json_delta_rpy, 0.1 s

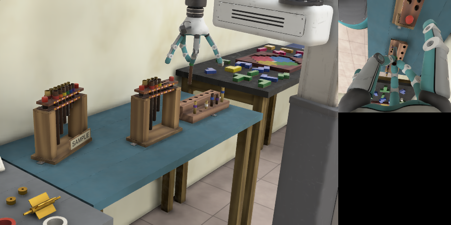R 531 -75 861, 1 0 -100, 88 -47 1, 7, tips 0 -11 146, 92 -30 144, 7 9 146, -7 10 146, -94 -31 143. Base. Camera -609 1001 1223, 71 -61 -34, -64 -77 5

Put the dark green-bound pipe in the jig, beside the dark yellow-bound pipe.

{"arm": {"position": {"x": -3.3, "y": 16.0, "z": 15.5}, "grip": 0.00, "little": {"little_x": 1.2, "little_y": 0.9, "little_z": 0.7}}}
